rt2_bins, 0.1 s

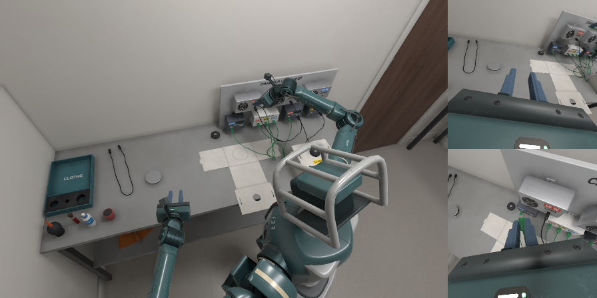R 515 -440 314, 64 1 -77, 3 -100 1, 11. L 477 148 273, 64 -67 -38, -72 -70 1, 27. Base. Camera 73 404 1139, 37 -49 -79, -78 -63 3

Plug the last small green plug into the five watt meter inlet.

0 128 128 128 128 128 128 255 128 128 128 128 128 128 193 126 123 126
